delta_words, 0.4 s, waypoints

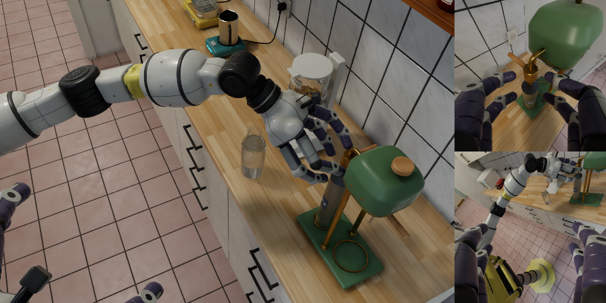R -221 512 220, 9 62 78, 78 44 -44, 202, tips 29 -117 235, 29 116 235, -29 116 235, -29 -116 235. L 273 792 614, 74 61 -29, -36 0 -93, 68, tips 30 47 234, 29 -47 235, -29 -47 234, -29 47 234. Camera 1116, -1 78 63, 100 1 0

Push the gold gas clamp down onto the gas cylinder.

R right 0 L right 5 near 1 close 21t500489500i500512500m500512500r500489500
